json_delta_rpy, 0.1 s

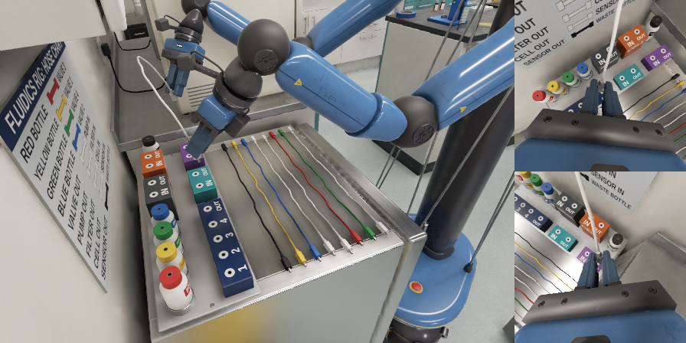R 764 -232 210, 49 35 -80, 71 -69 13, 13. L 762 64 210, 52 -31 -80, -66 -74 -14, 13. Base. Camera 803 557 517, -23 -75 -62, -94 35 -7

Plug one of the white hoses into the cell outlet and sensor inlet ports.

{"right": {"position": {"x": 19.4, "y": 13.7, "z": -0.4}, "rotation": {"roll": 2.5, "pitch": -1.2, "yaw": -1.3}, "grip": 0.00}, "left": {"position": {"x": 19.4, "y": -11.5, "z": -0.1}, "rotation": {"roll": -2.4, "pitch": -1.2, "yaw": 1.6}, "grip": 0.00}}
